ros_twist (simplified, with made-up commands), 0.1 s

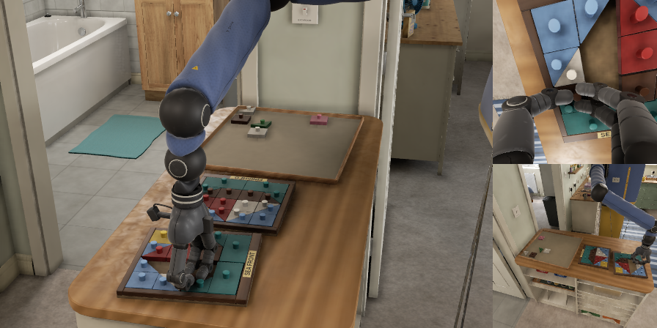R 732 180 20, 1 1 -100, -24 -97 -1, 2, tips 0 -14 158, 15 10 160, -15 10 160. Base. Camera 439 1244 777, 15 -90 -42, -99 -16 -2

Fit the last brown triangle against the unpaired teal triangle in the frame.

twist: {linear: {x: 0.000, y: 0.000, z: 0.000}, angular: {x: 0.00, y: 0.00, z: 0.00}}
gripper: {position: 0.006}
thumb: {thumb_x: 0.000, thumb_y: -0.040, thumb_z: 0.005}
index: {index_x: 0.000, index_y: 0.044, index_z: 0.002}
middle: {middle_x: 0.000, middle_y: 0.041, middle_z: 0.002}
cmd_vel: {linear: {x: 0.000, y: 0.000}, angular: {z: 0.00}}
